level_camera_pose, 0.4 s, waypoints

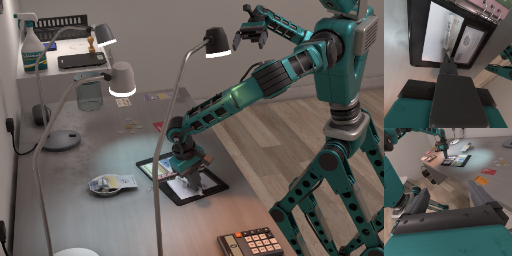R 196 652 2043, -31 34 -89, -91 15 38, 94. L -14 876 1403, 21 96 17, 78 -27 57, 2. Camera 905, -1 44 90, 100 3 0
R549663761469534411409515538094 L497719601521596517578473557002

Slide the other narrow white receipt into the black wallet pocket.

L499719602521596516579473555000
